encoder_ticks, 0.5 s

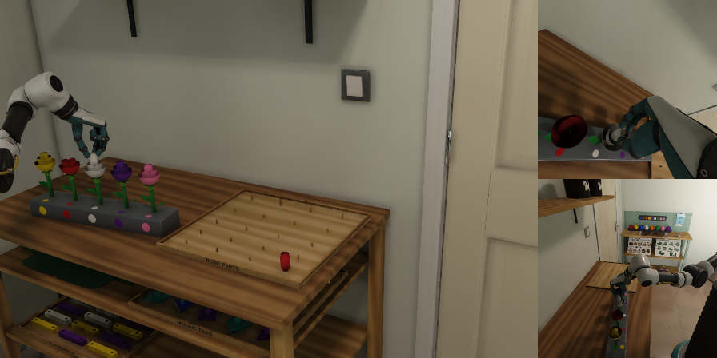R joints 64 -14 48 -33 -84 42, 699 -152 208, 0 0 -100, 81 -58 0, 12, tips 15 30 124, 24 57 125, 7 58 126, -10 42 60, -21 40 54. Torso joints 380. Base. Camera -713 -872 693, 92 15 -37, 15 -99 -5
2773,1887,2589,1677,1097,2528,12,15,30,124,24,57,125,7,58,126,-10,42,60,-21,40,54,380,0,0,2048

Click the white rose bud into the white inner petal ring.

2760,1888,2586,1674,1111,2535,0,16,36,123,23,53,124,6,54,125,-10,42,60,-21,40,53,380,0,0,2048
